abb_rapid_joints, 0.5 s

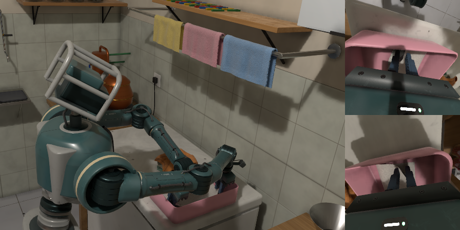R joints 82 9 -90 43 -88 71 32, 637 -66 36, 11 20 -97, 2 -98 -20, 17. L joints 94 -8 -111 79 97 -87 86, 396 -55 34, -1 29 -96, -1 96 29, 17. Torso joints 395. Base. Camera -287 -1049 927, 51 77 -39, 85 -52 8
T_ROB_R: MoveAbsJ [81.8,9.3,-90.0,43.2,-88.2,71.2,32.4], vmax, fine, tool0;
T_ROB_R: g_MoveTo 16.8;
T_ROB_L: MoveAbsJ [94.0,-8.5,-110.8,78.9,97.5,-86.8,85.7], vmax, fine, tool0;
T_ROB_L: g_MoveTo 16.8;
Set_torso [394.5];
Set_base [0.0,0.0,0.0];

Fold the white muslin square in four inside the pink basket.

T_ROB_R: MoveAbsJ [82.9,15.0,-89.2,50.3,-88.2,70.4,33.8], vmax, fine, tool0;
T_ROB_R: g_MoveTo 19.8;
T_ROB_L: MoveAbsJ [94.9,-9.5,-108.2,77.6,98.3,-87.4,85.1], vmax, fine, tool0;
T_ROB_L: g_MoveTo 19.8;
Set_base [0.0,0.1,0.0];
